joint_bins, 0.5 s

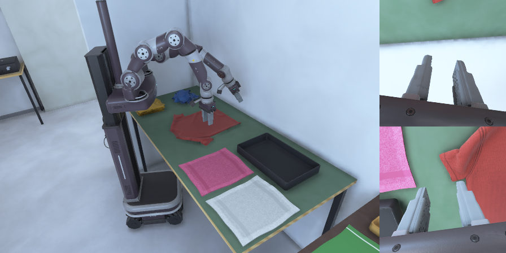R joints 7 34 25 97 0 23 -36, 440 -236 945, 0 0 -100, -50 87 0, 40. L joints -22 80 -17 65 153 -29 -131, 676 -6 953, 47 5 -88, -10 100 0, 32. Torso joints 798. Base. Camera 312 -1405 1629, 2 85 -52, 100 -6 -7

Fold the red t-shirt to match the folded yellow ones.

128 128 128 128 128 128 128 109 128 128 128 128 128 128 129 87 128 127 156 109
